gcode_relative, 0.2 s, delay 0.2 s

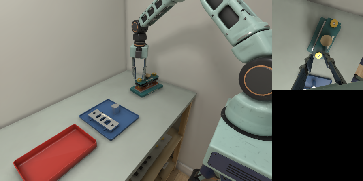R 581 -202 120, -1 0 -100, -88 -47 1, 40. Base. Camera 98 471 514, 51 -68 -52, -80 -61 1

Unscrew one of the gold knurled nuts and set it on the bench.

G91 G1 X-1.1 Y-0.4 Z-4.0
